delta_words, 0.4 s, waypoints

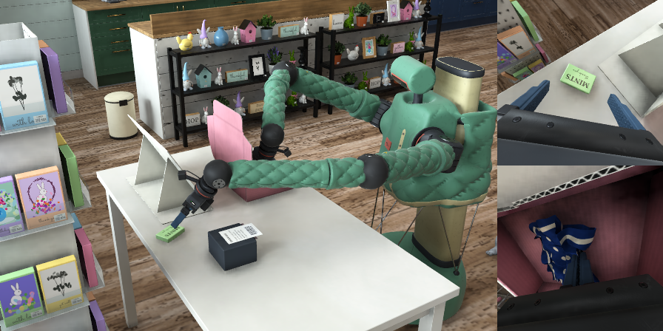R 15 930 1866, -26 95 19, 46 29 -84, 2. L -230 870 1499, -58 79 21, 34 0 94, 110. Base. Camera 954, -1 42 91, 100 2 0

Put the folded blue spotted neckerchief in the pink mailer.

R right 1 up 2 tipaway 0 open 20 L left 3 down 5 away 1 tipaway 0 B500500500
